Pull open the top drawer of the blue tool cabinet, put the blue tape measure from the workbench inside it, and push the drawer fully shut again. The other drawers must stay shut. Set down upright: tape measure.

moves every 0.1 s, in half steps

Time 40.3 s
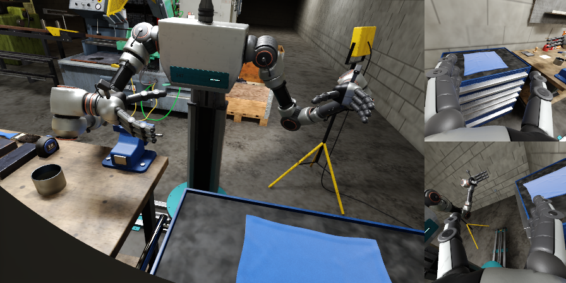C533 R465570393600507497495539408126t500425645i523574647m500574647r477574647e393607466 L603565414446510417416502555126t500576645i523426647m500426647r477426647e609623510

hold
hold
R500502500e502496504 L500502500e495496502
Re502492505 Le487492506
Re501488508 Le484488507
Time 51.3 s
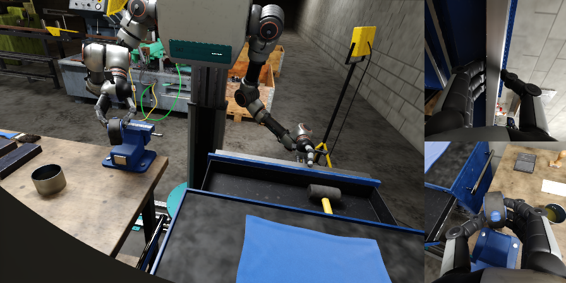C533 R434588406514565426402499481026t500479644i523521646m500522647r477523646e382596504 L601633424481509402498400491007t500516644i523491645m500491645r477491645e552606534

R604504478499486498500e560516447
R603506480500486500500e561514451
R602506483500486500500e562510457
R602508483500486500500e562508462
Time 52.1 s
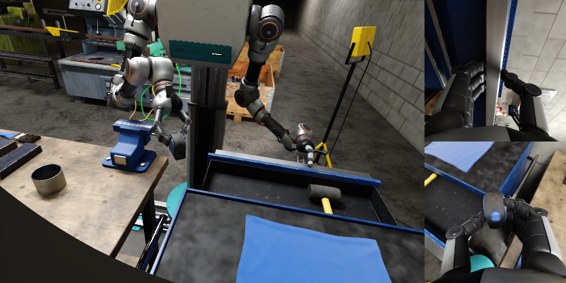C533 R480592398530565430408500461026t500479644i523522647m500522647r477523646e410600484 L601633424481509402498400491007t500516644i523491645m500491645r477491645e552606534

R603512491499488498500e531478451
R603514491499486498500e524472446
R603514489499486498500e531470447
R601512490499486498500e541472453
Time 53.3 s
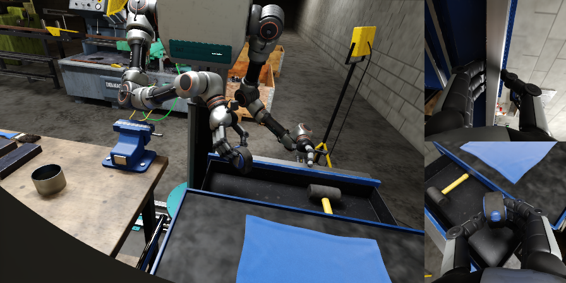C533 R525598393542565437417499444026t500479644i523522647m500522647r477523646e429589465 L601633424481509402498400492007t500516644i523491645m500491645r477491645e552606534

R521510504e503490488
R543522507e510476474
R561532508t500526488i500484494m500483493e518462461
R569542508e529452457
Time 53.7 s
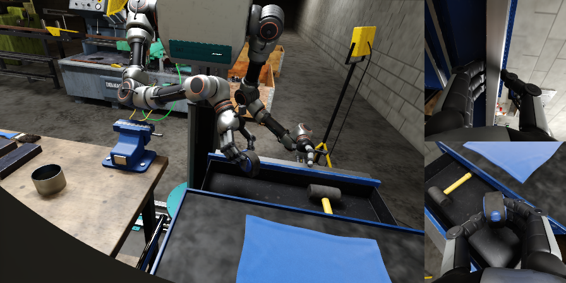C533 R533603394542565437417499444026t500479644i523522646m500522647r477523646e432584460 L601633424481509402498400492007t500516644i523491645m500491645r477491645e552606534

R572554509e537450460
R566564510e542454466
R547574507e537462475
R530578504e529470482
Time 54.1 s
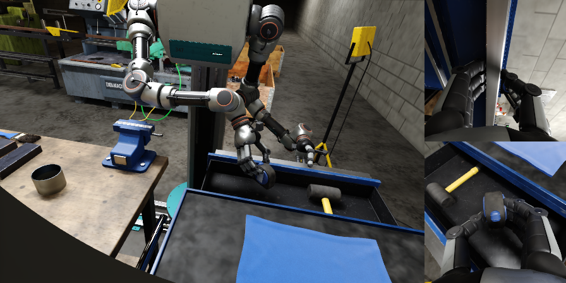C533 R547617396542565437417499444026t500479644i523521646m500522646r477523646e441574453 L601633424481509402498400492007t500516644i523491645m500491645r477491645e552606534

R514580502e524478489
R503576503e520482491
R499560503e516486493
R498544501e514488496
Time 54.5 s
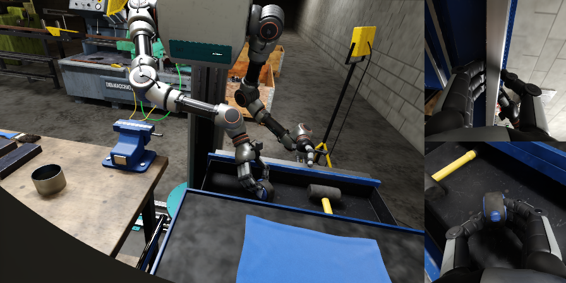C533 R549633396542565437417499444026t500479644i523521646m500522646r477523646e446570451 L601633424481509402498400492007t500516644i523491645m500491645r477491645e552606534

R498530501502500499500e512492497
R498520501e507494497
R499510503e505496498
R501502502
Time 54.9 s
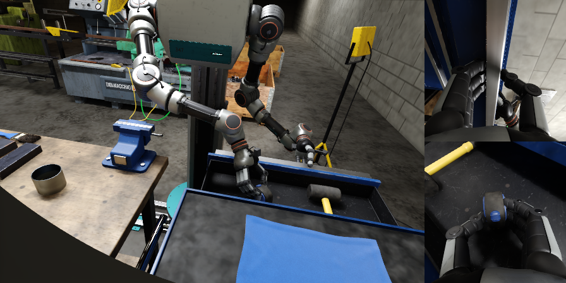C533 R548638396543565437417500444026t500479644i523521646m500522646r477523646e448569450 L601633424481509402498400492007t500516644i523491645m500491645r477491645e552606534

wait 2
R500502500t500514496i500492498m500491498r500492498
Rt500501500i500500501m500499500r500499500
Rt500499500i500501500m500501500r500501500
Rt500499500i500502500m500502500r500502500 Lt500475488
Rt500499500i500502500m500502500r500502500
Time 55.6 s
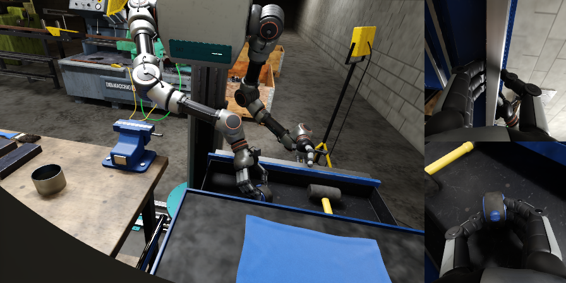C533 R548638396543565437417500444030t500476645i523523647m500524647r477525647e448569450 L601633424481509402498400492007t500516644i523491645m500491645r477491645e552606534

Rt500498500i500503500m500503500r500503500
Rt500490500i500508500m500508500r500508500
Rt500483500i500513500m500512500r500512500
Rt500486500r500509500
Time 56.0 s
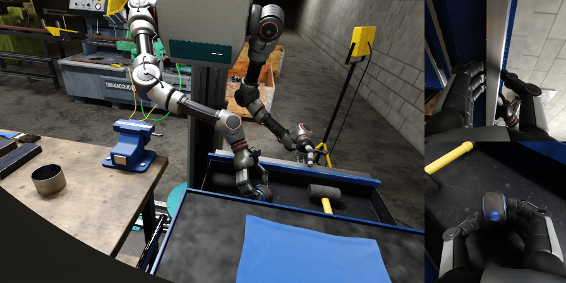C533 R548639396543565437417500444044t500469645i523530647m500530647r477531647e448569450 L601633424481509402498400492007t500516644i523491645m500491645r477491645e552606534

Rt500492500r500506500
hold
hold
R498490505
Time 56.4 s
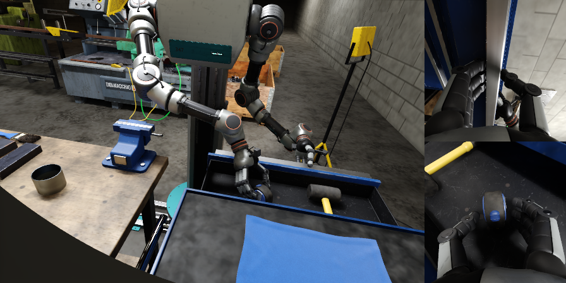C533 R548638396543565437417500444057t500462645i523537647m500536647r477537647e448569450 L601633424481509402498400492007t500516644i523491645m500491645r477491645e552606534

R493474514
R489460520
R484450523 L502504504504498500500
R481438526
